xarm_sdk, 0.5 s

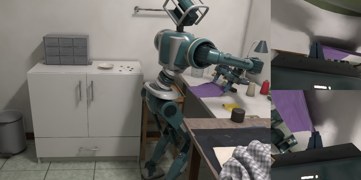R 403 -89 814, -37 11 -92, 88 -28 -38, 2. L 467 120 812, -37 10 -92, -30 -95 1, 2. Base. Camera -842 -1400 1416, 36 87 -35, 93 -37 4
right.set_servo_cartesian([402.8, -89.0, 814.3, -157.4, 0.1, 72.6])
right.set_gripper_position(13)
left.set_servo_cartesian([467.0, 120.0, 811.9, 179.3, 22.5, -17.6])
left.set_gripper_position(12)
base.move(0.0, 0.0, 0.0)

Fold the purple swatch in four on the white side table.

right.set_servo_cartesian([444.9, -103.0, 793.3, -154.6, 0.3, 72.5])
right.set_gripper_position(0)
left.set_servo_cartesian([510.1, 107.5, 790.9, 180.0, 25.2, -17.5])
left.set_gripper_position(5)
base.move(-0.1, 0.0, 0.0)
